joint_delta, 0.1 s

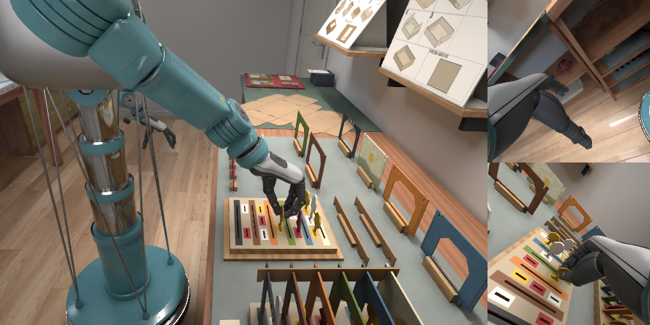R joints 30 62 -74 86 2 -34 88, 421 -429 921, 7 -7 -100, 98 -21 8, 0, tips 15 39 124, 21 54 126, 4 55 125. L joints 15 36 -116 60 -49 -49 153, 144 310 718, -1 0 -100, -100 0 1, 96, tips 15 12 123, 21 -106 124, 4 -106 125. Torso joints 537. Base. Camera 211 -911 1317, 21 85 -49, 98 -21 5

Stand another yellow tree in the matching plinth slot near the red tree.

R494498504482500530510499t501502499i500498500m500499500 B500500500
